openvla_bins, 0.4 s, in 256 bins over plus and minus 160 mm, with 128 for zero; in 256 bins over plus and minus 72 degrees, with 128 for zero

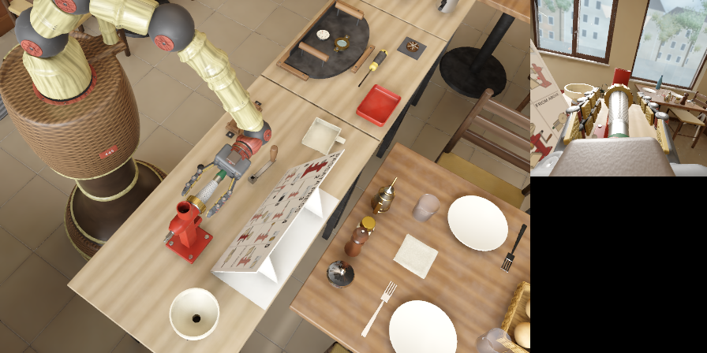R -178 65 1281, -56 70 -43, -79 -61 3, 75. Base. Camera 1328, 5 -49 -87

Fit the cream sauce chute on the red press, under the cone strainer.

153 97 147 128 128 128 144 128 128 128
